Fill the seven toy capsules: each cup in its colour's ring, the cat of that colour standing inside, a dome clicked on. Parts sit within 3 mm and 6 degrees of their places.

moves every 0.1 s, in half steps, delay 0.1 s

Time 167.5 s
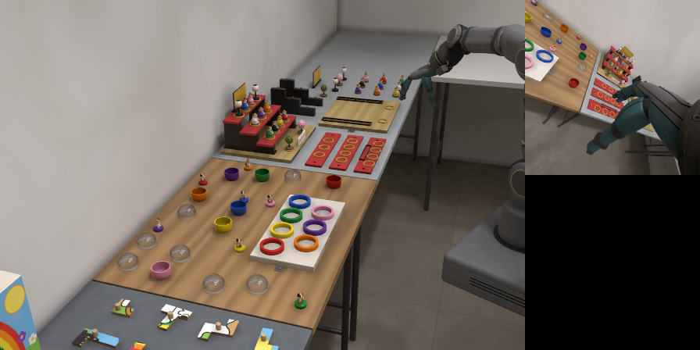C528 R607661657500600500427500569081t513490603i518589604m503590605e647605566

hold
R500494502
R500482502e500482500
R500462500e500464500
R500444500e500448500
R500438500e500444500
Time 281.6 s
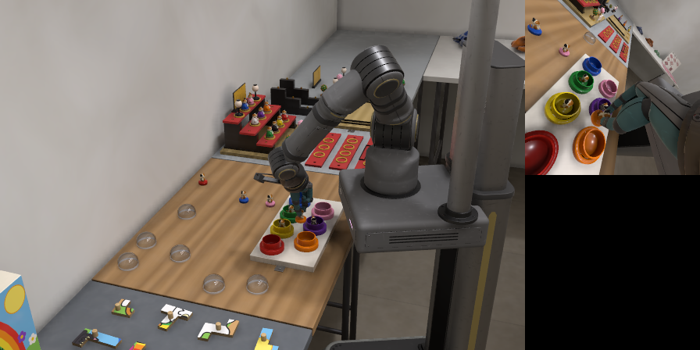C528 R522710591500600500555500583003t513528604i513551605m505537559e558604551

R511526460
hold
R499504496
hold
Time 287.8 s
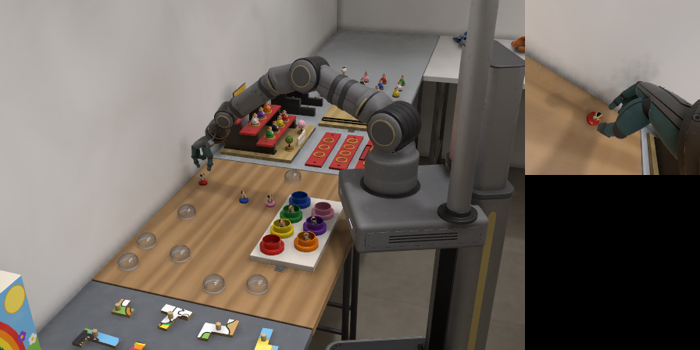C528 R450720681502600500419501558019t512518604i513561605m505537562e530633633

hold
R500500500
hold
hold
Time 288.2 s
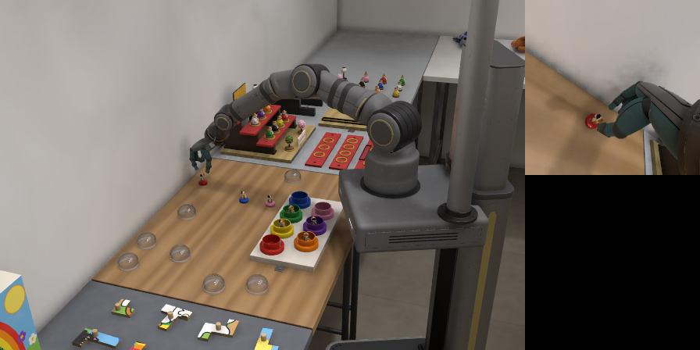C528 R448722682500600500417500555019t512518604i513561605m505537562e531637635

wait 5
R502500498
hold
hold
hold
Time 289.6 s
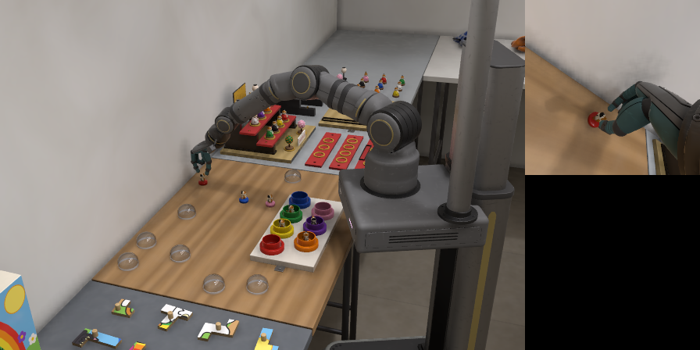C528 R449724682500600500417500556012t512522604i513557605m505537562e530638635

R500518500t501503499i501497499m500500498
Rt500500499i500498500m499500500
Rt500503500i500496500m500500499
Rm500500499
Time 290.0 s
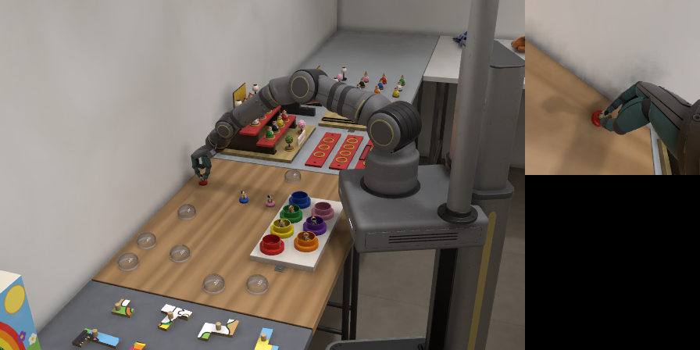C528 R449728682500600500417500555004t513527604i513551605m505537561e530640635

Rm500500498
Rm500500498
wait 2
R502480498500504500500
R503456494500508500500
R509428479500516500500
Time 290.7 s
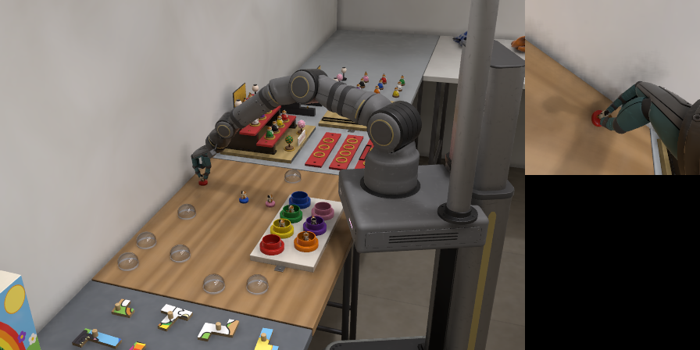C528 R449728682500600500417500556004t513528604i513551606m505537559e530640635

R521418459500524500500
R535426429500532500500
R550446405500538500500
R560468387500540498500
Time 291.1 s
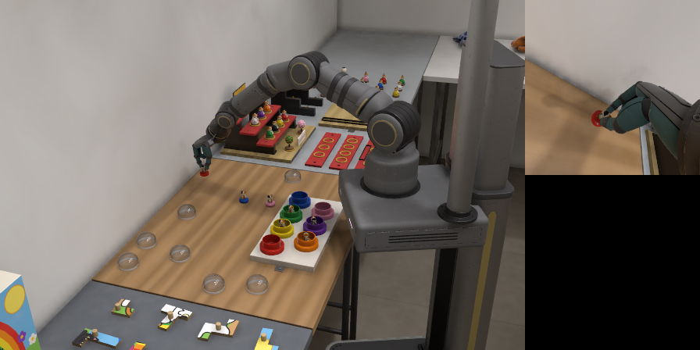C528 R452716676500600500424500565004t513527605i513551606m505537559e529625626

R565482382500540498500
R565492380500540498500e494456347
R565496380500540500500
R565498379500540500500
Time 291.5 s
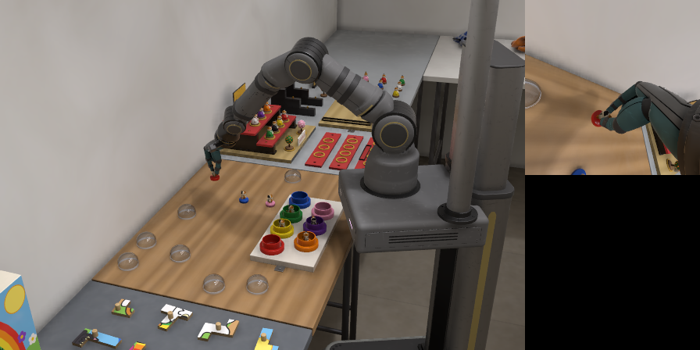C528 R462712657500600500441500581004t513527605i513551606m505537559e526612601

R565498379500540500500
R563498379500540498500
R563500379502540498500
R564500377502540498500
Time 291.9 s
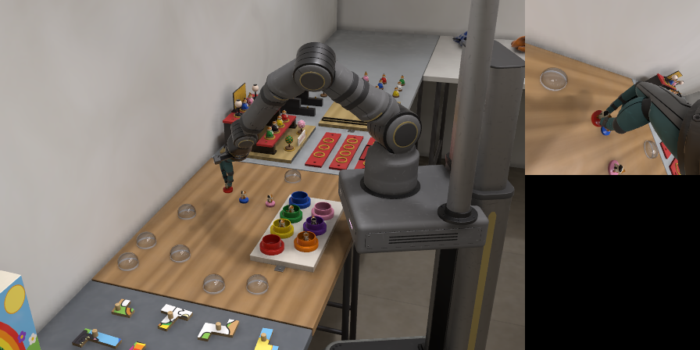C528 R473711637499600499461500592004t513527605i513551606m505537559e529609578

R564500377502540498500
R564500377500538498500e557492428
R565500379500538498500e557490442
R563500379500538498500
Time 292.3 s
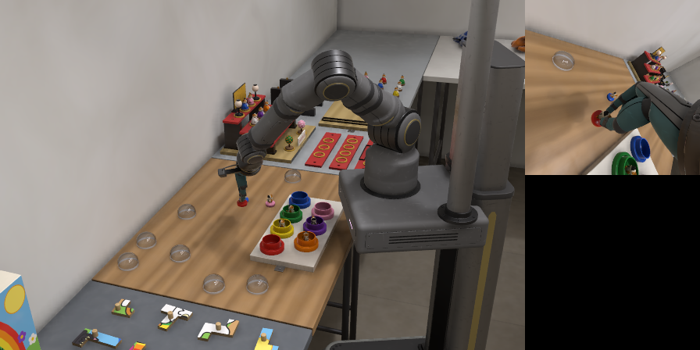C528 R484711616499600500483500599004t513527605i513551606m505537559e538609562

R563502379500540498500
R561504383500538498500
R558508389500536498500
R548514407500530498500
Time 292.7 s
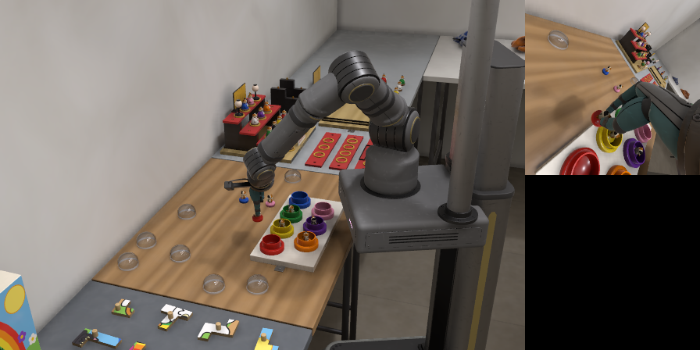C528 R495711596499600500506500600004t513527605i513551606m505537559e548607554

R537518429500524498500
R521516457
R510510481
hold
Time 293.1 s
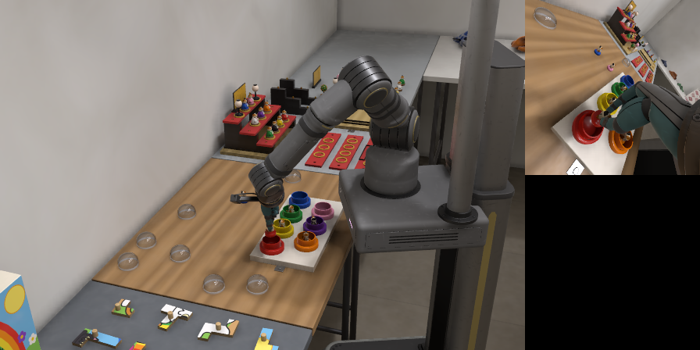C528 R502714583500600500521500598004t513527605i513551606m505537559e551609549

hold
hold
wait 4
R500498502500502500500
R500502502
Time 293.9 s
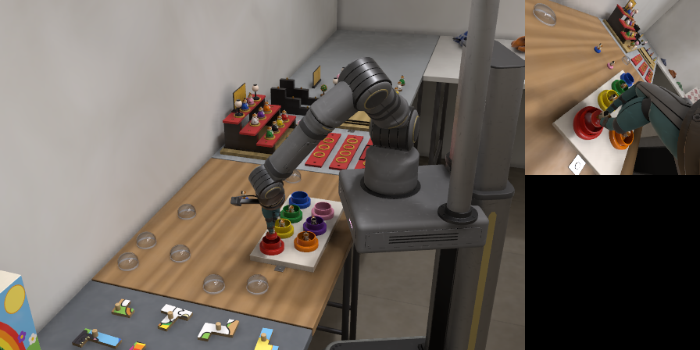C528 R502714582500600500521500598004t513527605i513551606m505537559e551609549

R500518502
R500538502
R500546502
R498540502
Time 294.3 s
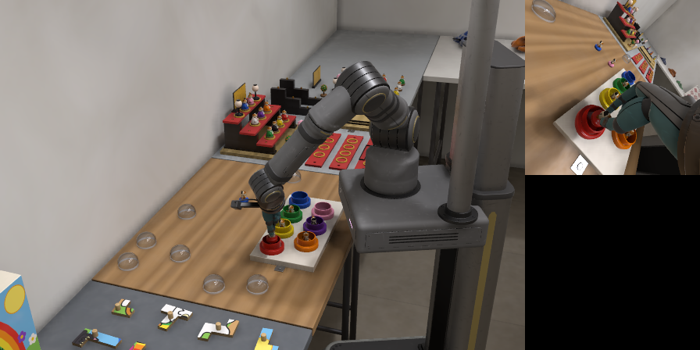C528 R502718582500600500522500598004t513527605i513551606m505537559e550611548

R500524502
hold
R500504502
hold
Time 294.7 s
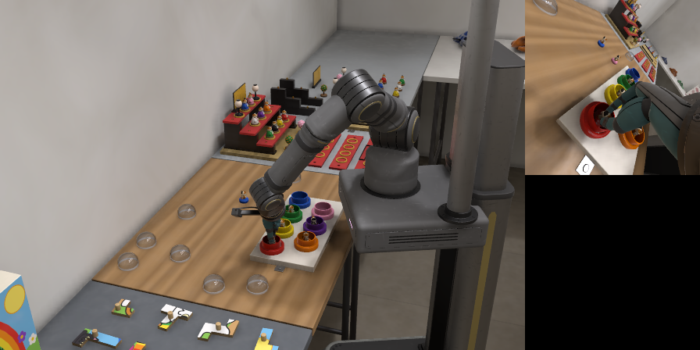C528 R502722582500600500522500598004t513527605i513551606m505537559e548615546

hold
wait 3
R498498502
hold
hold
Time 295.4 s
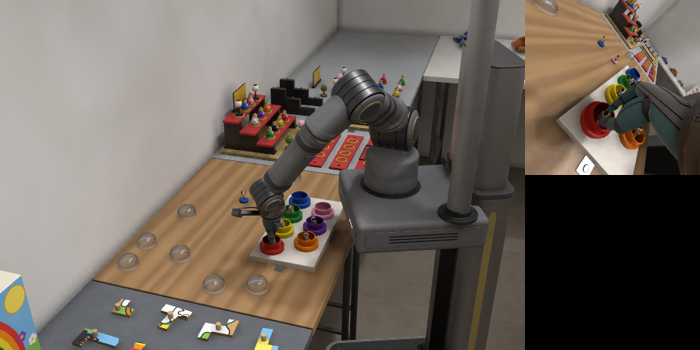C528 R502722582500600500522500598004t513527605i513551606m505537559e548615546

R498500502t500501500i500498500
Rt500501500i500499500
R498498502t500499500i500501500
R500496502t500498500i500502500
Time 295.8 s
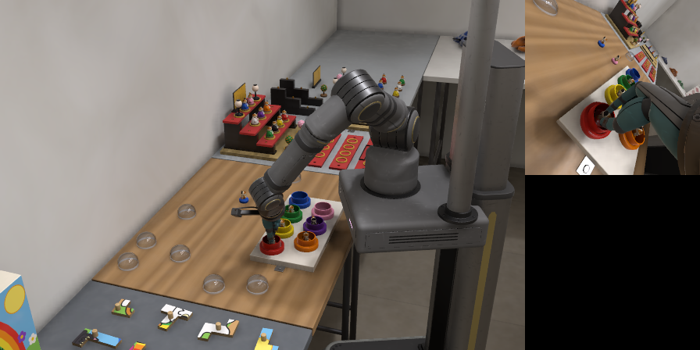C528 R502722582500600500522500598005t513527605i513551606m505537559e548615546

R500492502t500497500i500503500
R500490502
Rm500500501
Rm500500502
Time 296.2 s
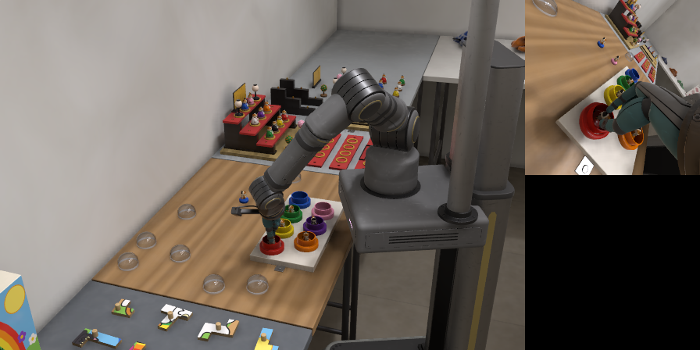C528 R502721582500600500522500598008t513524605i513553606m505537559e548614547

hold
Rm500500502
hold
R500496502t500499500i499502500
R504480503500502500500t500494500i499507500
R511464509500508500500
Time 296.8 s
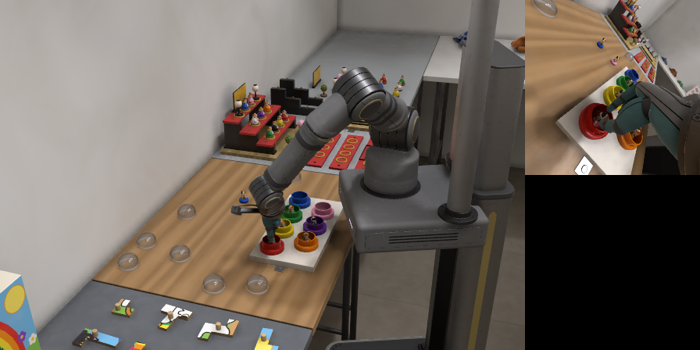C528 R502721582500600500522500598009t513524605i513555606m505537562e548614547

R536460526500518500500
R564468544500530500500
R590482559500538500500
R603492565500544500500t500499500
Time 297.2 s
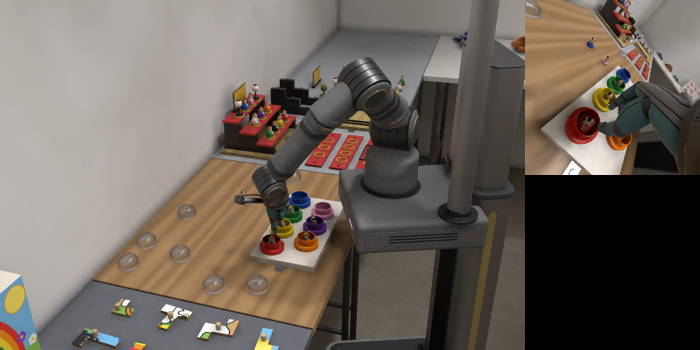C528 R507715586500600500530500595018t512518605i512561606m505537562e552608550

R606500567500544500500
R599504566500542500500
R582512554500536498500
R562518542500528498500
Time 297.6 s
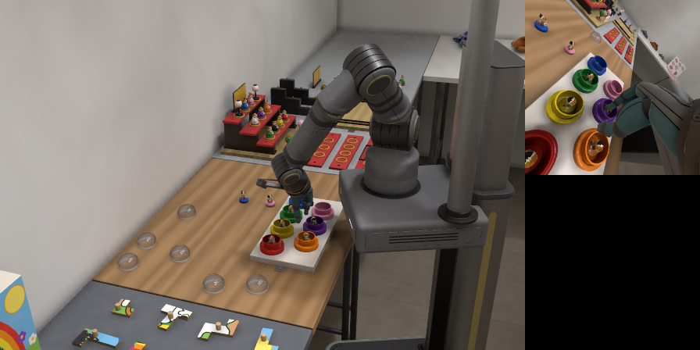C528 R524714596499600500553501585019t512518605i512561606m505537562e554603554

R536516526500518498500
hold
R504502503
hold
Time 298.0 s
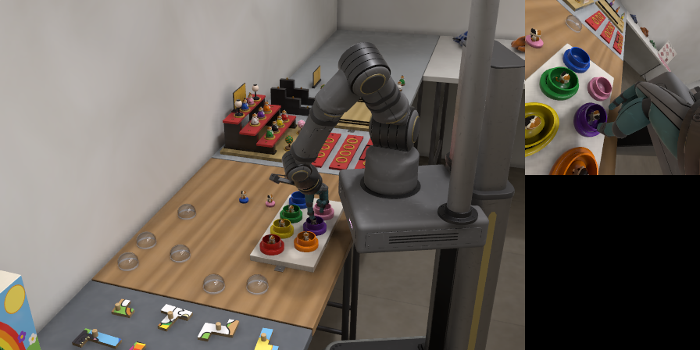C528 R532717602500600500564500577019t512518605i512561606m505537562e552604555

hold
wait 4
R490510530
R481520555
R481524555
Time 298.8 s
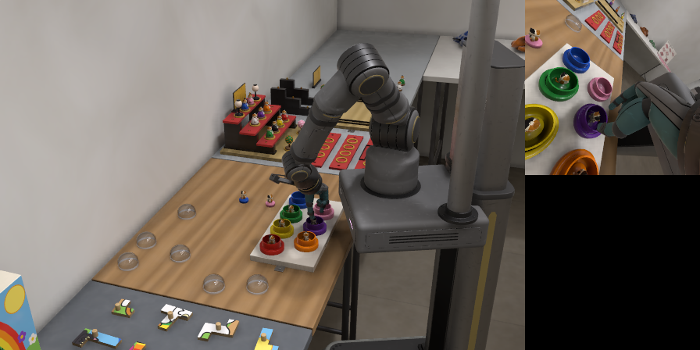C528 R532718604500600500564500577019t512518605i512561606m505537562e551604555

R488520532
R499510508
R506504499
R508500497
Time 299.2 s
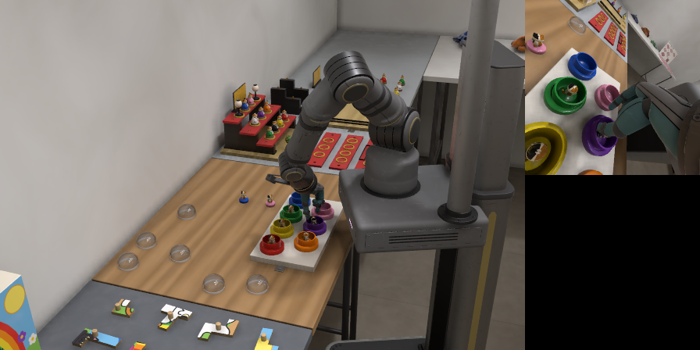C528 R530721609500600500564500577019t512518605i512561606m505537562e544608556

R508500497
hold
hold
R498496502
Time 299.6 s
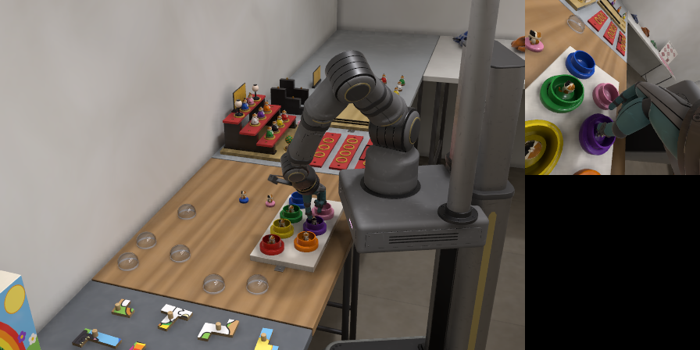C528 R531721608500600500564500577019t512518605i512561606m505537562e545608556

R496492499
R501482478
R508474455
R510478454
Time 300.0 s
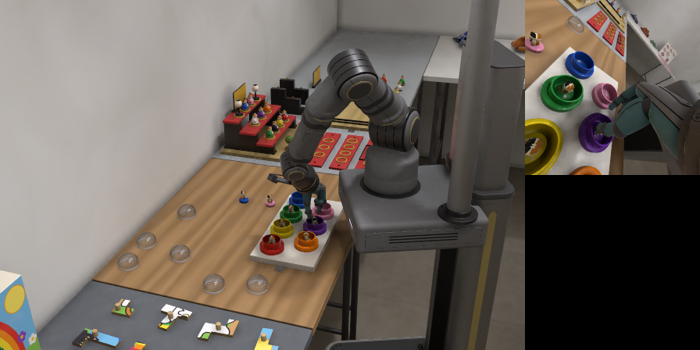C528 R531719607500600500564500577019t512518605i512561606m505537562e546607556

hold
R503496494
hold
hold
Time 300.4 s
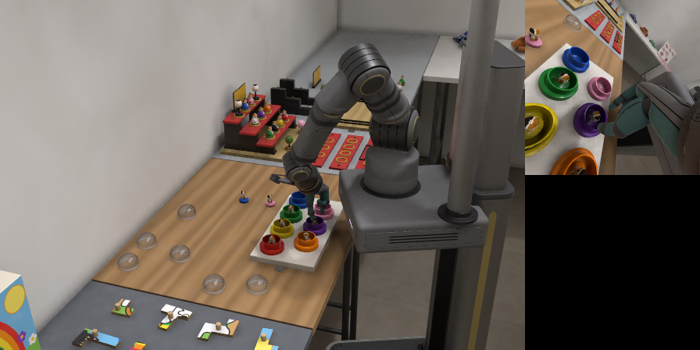C528 R533717602500600500564500577019t512518605i512561606m505537562e552604555

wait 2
R498486500
R498472500
R498460500
R500462502502500500500
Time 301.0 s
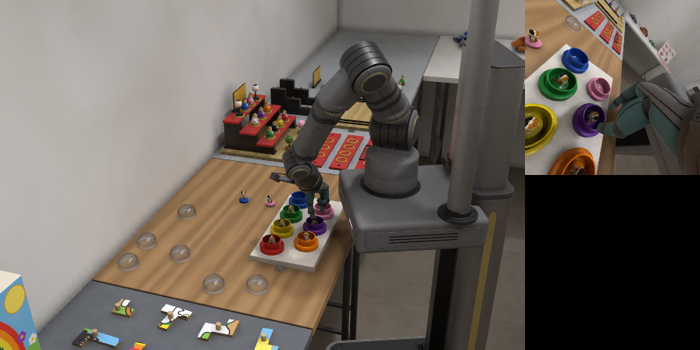C528 R533715602500600500564500577019t512518605i512561606m505537562e553602556

R500474502
hold
hold
hold
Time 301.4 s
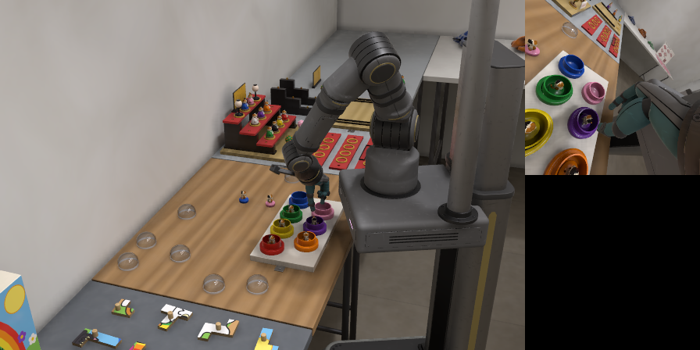C528 R533710602500600500564500577019t512518605i512561606m505537562e557599558

B500501501
B504508510
B510521527
B516535546
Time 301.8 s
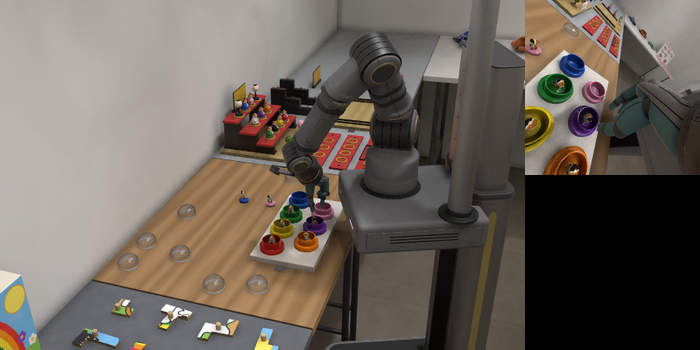C528 R532710600500600500562500578019t512518605i512561606m505537562e557599557

B520546559
B521551564
B520549562
B517540552
